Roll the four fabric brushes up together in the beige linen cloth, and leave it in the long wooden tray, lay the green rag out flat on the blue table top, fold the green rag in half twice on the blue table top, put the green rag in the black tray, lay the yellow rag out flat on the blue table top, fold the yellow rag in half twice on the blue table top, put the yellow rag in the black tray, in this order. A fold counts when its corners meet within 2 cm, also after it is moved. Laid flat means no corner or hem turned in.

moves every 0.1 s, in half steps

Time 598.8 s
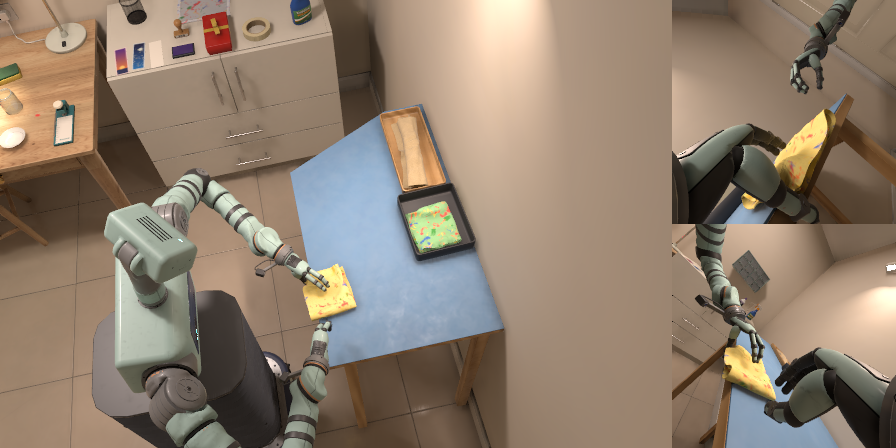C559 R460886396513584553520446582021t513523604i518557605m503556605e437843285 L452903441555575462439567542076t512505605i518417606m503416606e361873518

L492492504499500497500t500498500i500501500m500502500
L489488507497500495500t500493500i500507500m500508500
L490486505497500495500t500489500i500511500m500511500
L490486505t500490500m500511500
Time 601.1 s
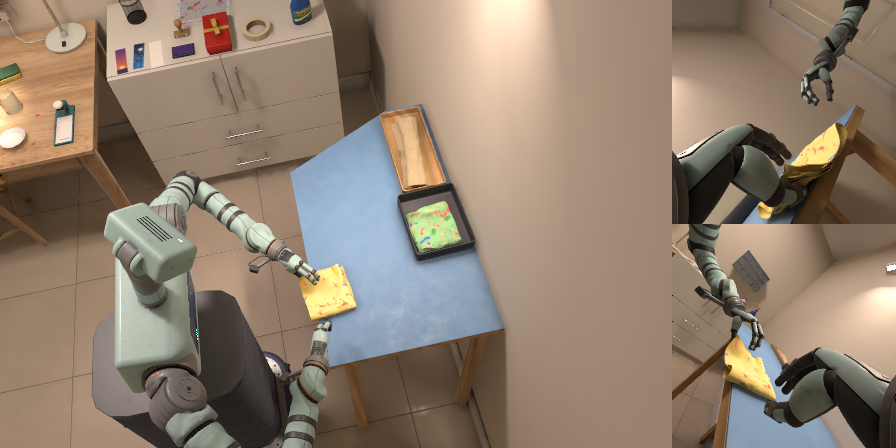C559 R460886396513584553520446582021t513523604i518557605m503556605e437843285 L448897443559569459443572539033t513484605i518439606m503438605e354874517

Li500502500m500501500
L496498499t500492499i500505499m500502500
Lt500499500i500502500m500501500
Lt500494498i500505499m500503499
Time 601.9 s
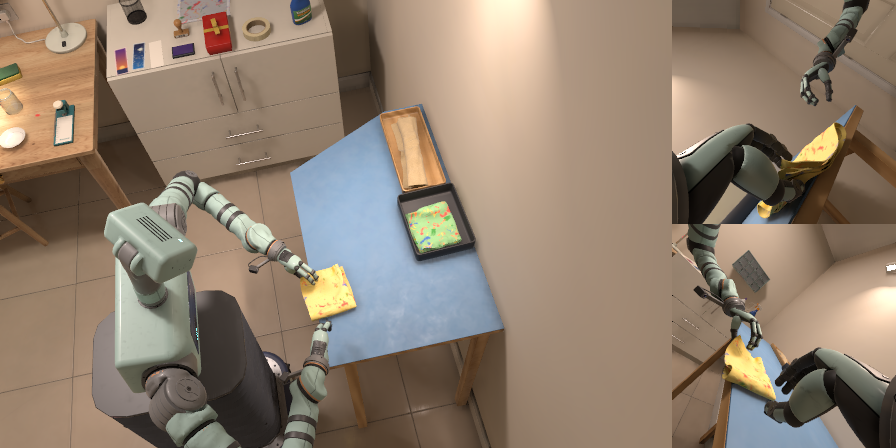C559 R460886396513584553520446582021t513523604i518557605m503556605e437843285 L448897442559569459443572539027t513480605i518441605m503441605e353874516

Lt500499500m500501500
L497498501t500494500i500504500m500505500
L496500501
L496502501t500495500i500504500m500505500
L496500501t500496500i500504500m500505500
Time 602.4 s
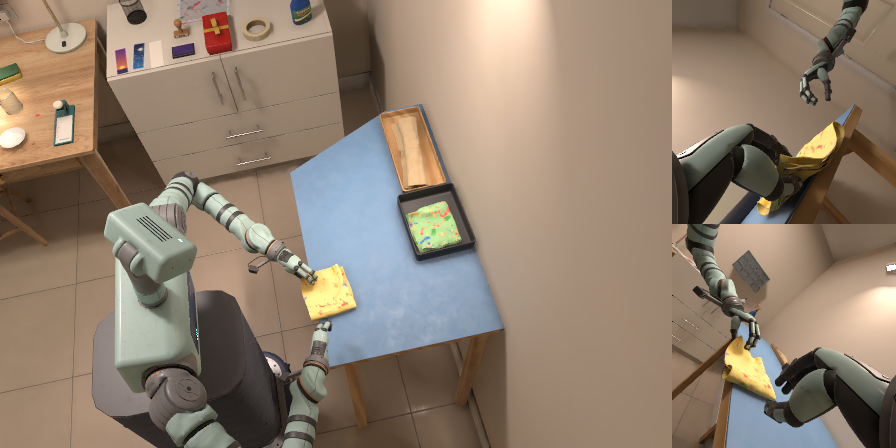C559 R460886396513584553520446582021t513523604i518557605m503556605e437843285 L447898443559569459443572539016t513475605i518445605m503446605e353874516

L495500503t500496500i500504500m500505500
L495500503t500496500i500504500m500505500
L496500501t500495500i500504500m500505500
L496500501t500495500i500504500m500505500
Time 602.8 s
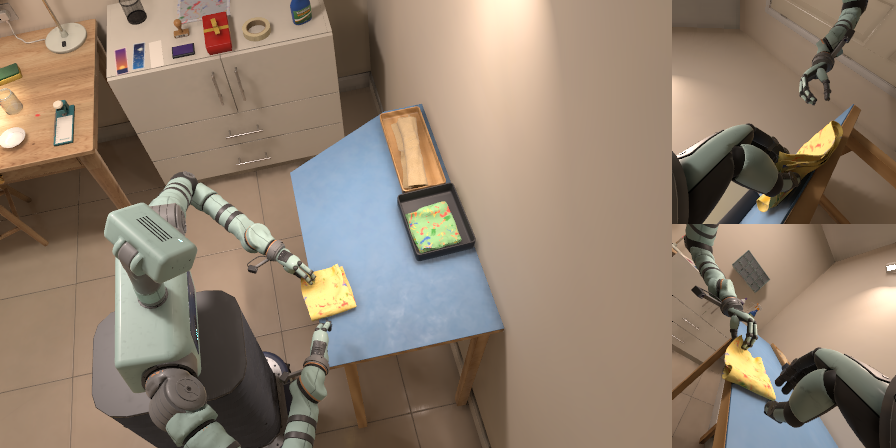C559 R460886396513584553520446582021t513523604i518557605m503556605e437843285 L447898443559569459443572539008t513471605i518449605m503451605e351874516

L497500501t500495500i500504500m500505500
L497500501t500495500i500505500m500505500
L496500501t500494500i500505500m500506500
Lt500493499i500506500m500507499
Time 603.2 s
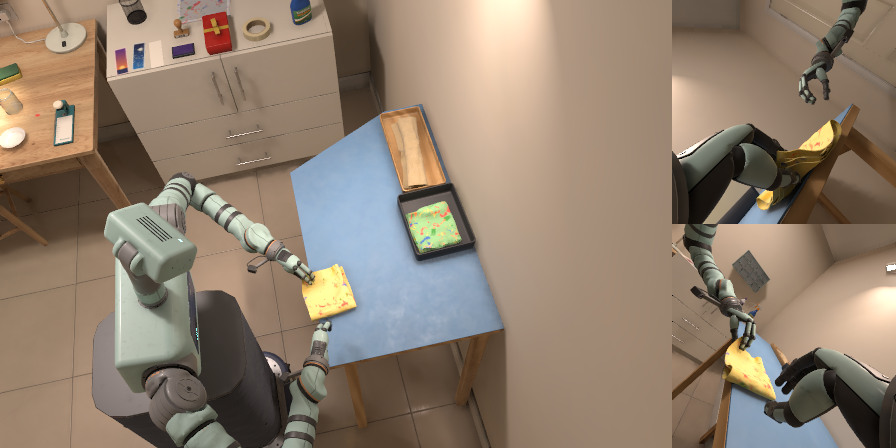C559 R460886396513584553520446582021t513523604i518557605m503556605e437843285 L446899444559569459443572539002t513469606i518452606m503455607e350874516

Lt500497499i500507499m500508499
L498498499i500509498m501505498
Lt500490497i499506498m501505497
Lt501484496i499507497m501506496
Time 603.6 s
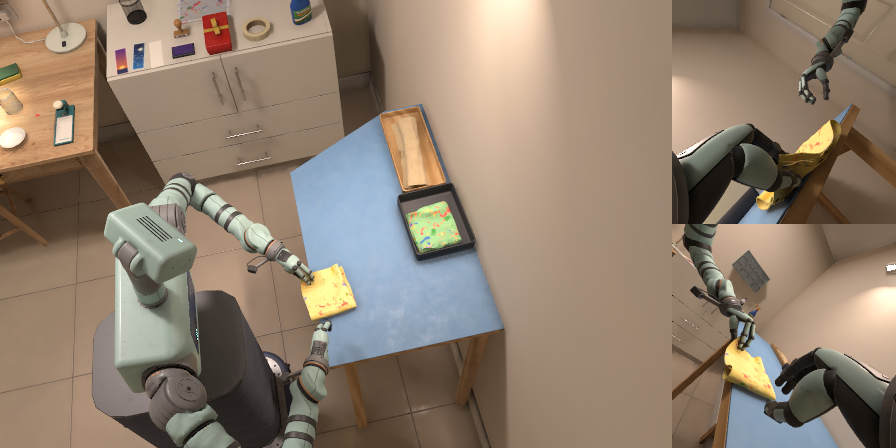C559 R460886396513584553520446582021t513523604i518557605m503556605e437843285 L446899444559569459443572539002t513471606i519456606m503457607e350874516

Lt501481495i498508497m501507496
hold
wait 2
R499496497500502500500 L499488497
R499494497500506500500 L501476498
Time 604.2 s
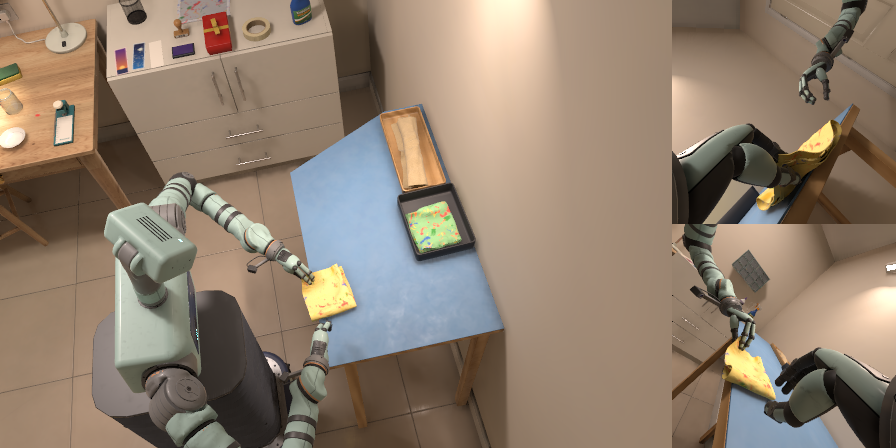C559 R460886396513584553520446582021t513523604i518557605m503556605e436844285 L446898443559569459443572539001t513469606i517454607m504456607e351874516

R501494498500508500500 L501466498
R501494498500510500500 L503460497499500497500
R499492496500510500500 L506458494
R499492496500510500500 L508456494499500497500
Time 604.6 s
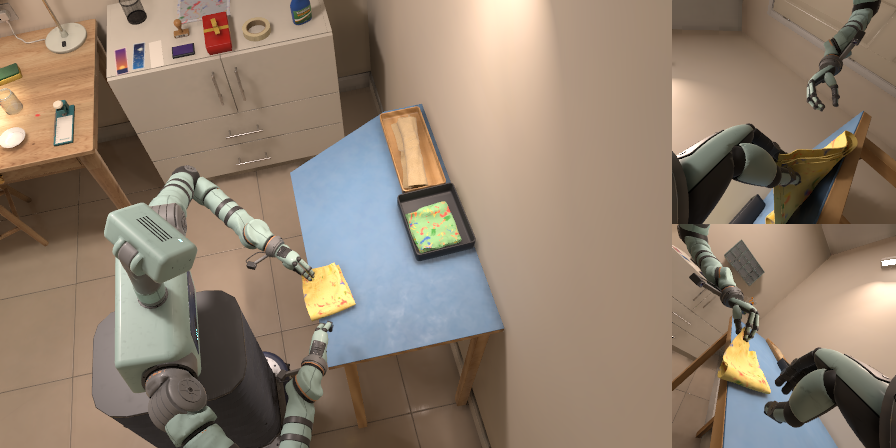C559 R460885396516584552526446580021t513523604i518557605m503556605e434847284 L447890443560569459444573539001t513469606i517454607m504456607e354870519

R501494496501512498500 L509456492
R501492496501512498500 L511456491499500497500e535476515
R499492496500512500500 L516458490499500497500
R501492496500512500500 L516460488499500497500
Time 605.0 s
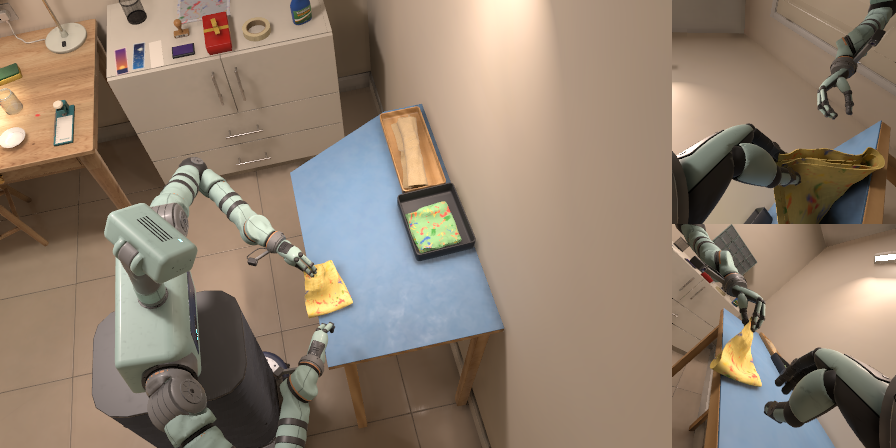C559 R461884395521584550532446578021t513523604i518557605m503556605e431852283 L450882441561568459444574538001t513469606i517454607m504456607e362864522

R501492496500510500500 L519462487499500497500
R499492496500510500500 L519462485
R499492496500512500500 L520462483499500497500
R501492496501512498500 L522464484
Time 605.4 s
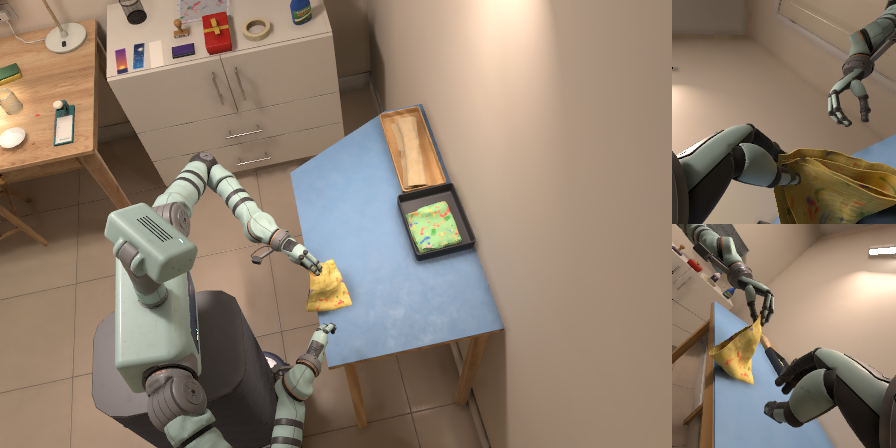C559 R462883394525584548539446574021t513523604i518557605m503556605e430856283 L455873438562566458445575538001t513469606i517454607m504456607e370861523

R501494498501512498500 L524468482499500497500
R501492498500512500500 L527468481
R499492496500510500500 L528472477498500499500
R502492494500510500500 L529472475499500497500
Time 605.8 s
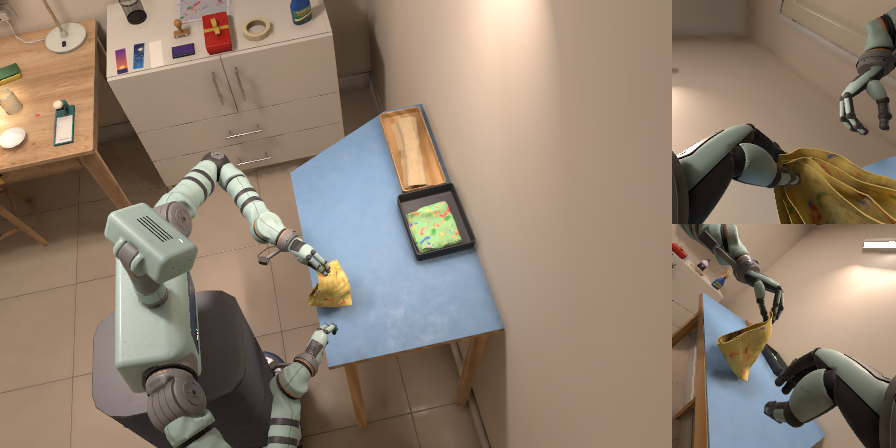C559 R463882393530584546545446571021t513523604i518557605m503556605e428859284 L462867434562565457446576537001t513469606i517454607m504456607e380860522

R501492496500512500500 L528474477499500497500
R499492497500512500500 L529472482
R499492497501510498500 L524468491
R501492496501510498500 L520464498
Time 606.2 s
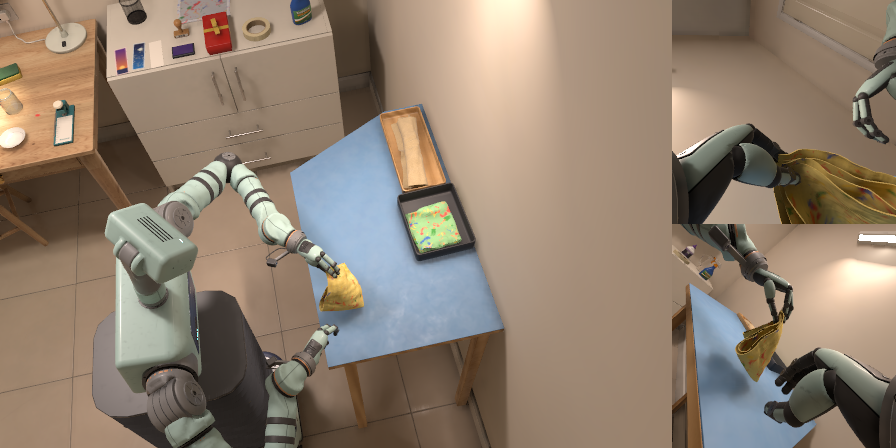C559 R463881392533584543551446566021t513523604i518557605m503556605e427863285 L468861430563565457447576537001t513469606i517454607m504456607e389858520

R501492496500512500500 L518462503
R499492497500512500500 L517458505e519460506
R499492497500512500500 L515456505e519458506
R501494496500510500500 L515458507e515462505
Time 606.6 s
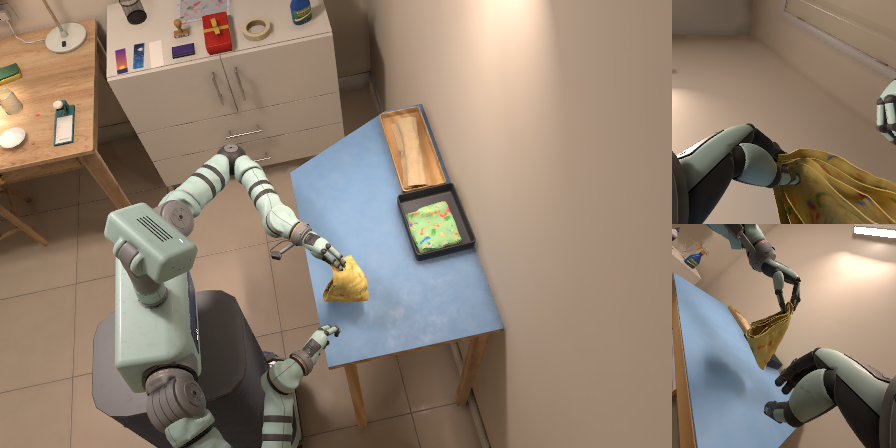C559 R464880392537584540557446561021t513523604i518557605m503556605e426866287 L473853431563565457447576537001t513469606i517454607m504456607e394849521

R501494496500510500500 L518462510e513466504
R501492498500510500500 L521464513e510466503
R499494497500508500500 L520466517
R499496497 L521466521
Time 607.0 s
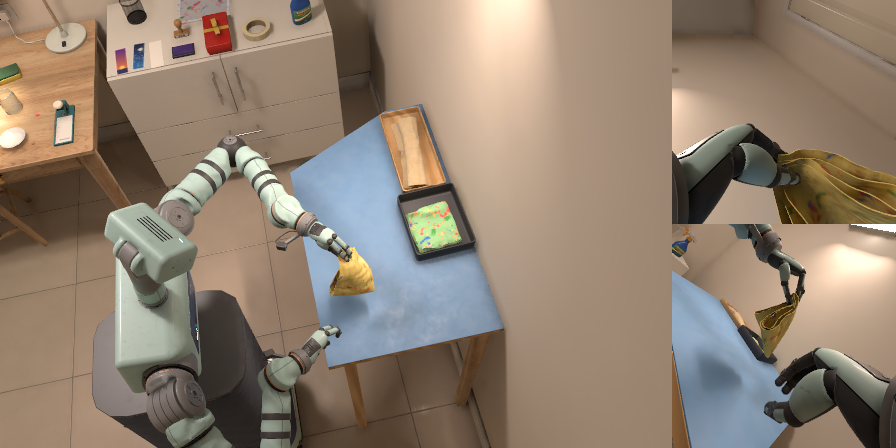C559 R465879391539584537561446557021t513523604i518557605m503556605e426868288 L477845434563565457447576537001t513469606i517454607m504456607e396841522

R498496499500502500500 L519472521
L519476521
L516482517
R498498499 L510486514
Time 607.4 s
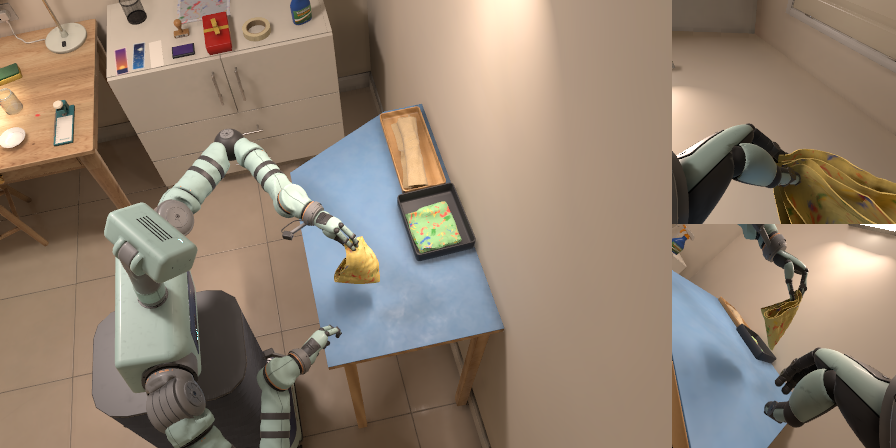C559 R465879391540584537562446557021t513523604i518557605m503556605e426869289 L482841438563565457447576537001t513469606i517454607m504456607e396836523

L504490508
hold
hold
hold
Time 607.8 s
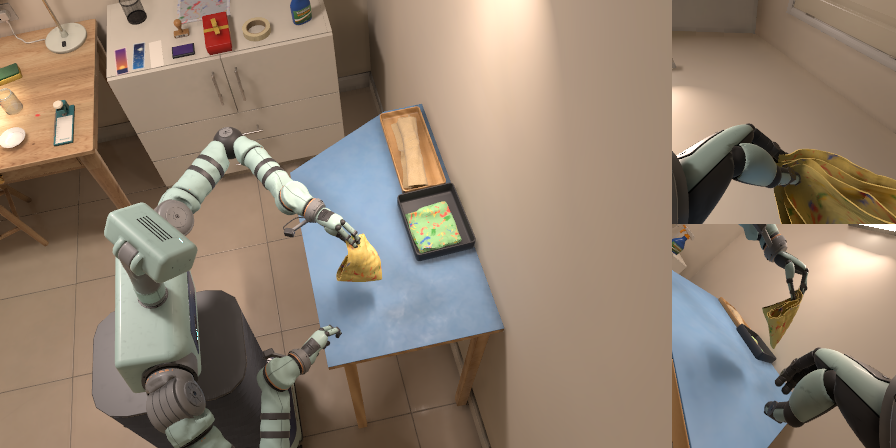C559 R465879391540584537562446557021t513523604i518557605m503556605e426869288 L483840439563565457447576537001t513469606i517454607m504456607e396834523

hold
hold
hold
L499498497
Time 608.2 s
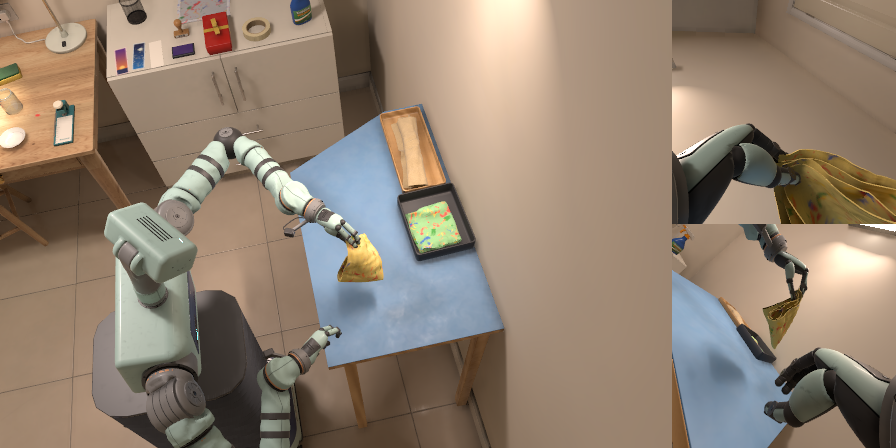C559 R465879391540584537562446557021t513523604i518557605m503556605e426869288 L483840439563565457447576537001t513469606i517454607m504456607e396835523

hold
hold
hold
hold
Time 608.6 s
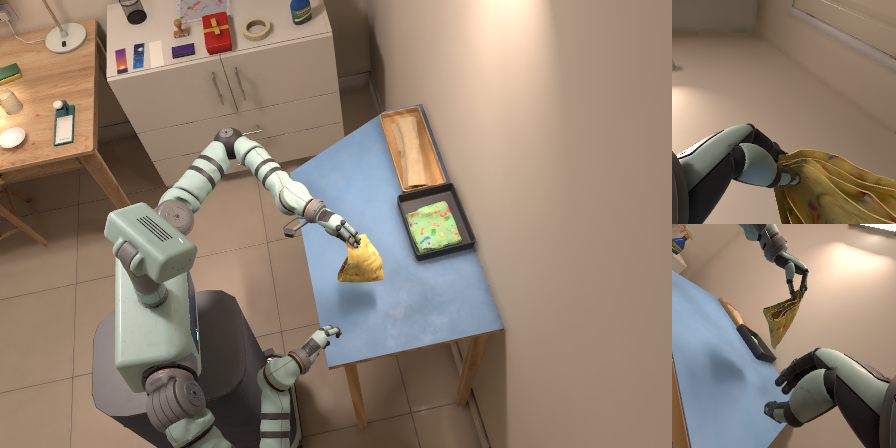C559 R465879391540584537562446557021t513523604i518557605m503556605e426869288 L483840439563565457447576537001t513469606i517454607m504456607e396835523

hold
hold
hold
hold
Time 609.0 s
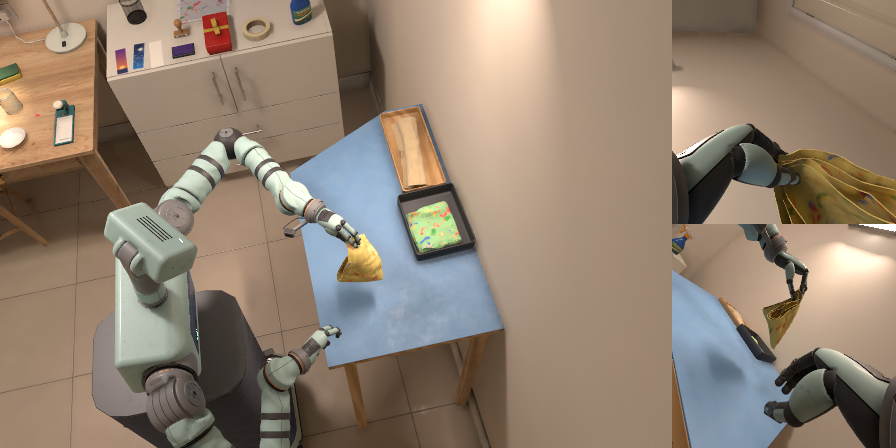C559 R465879391540584537562446557021t513523604i518557605m503556605e426869288 L483840439563565457447576537001t513469606i517454607m504456607e396835523

hold
hold
B504502500
B516508500
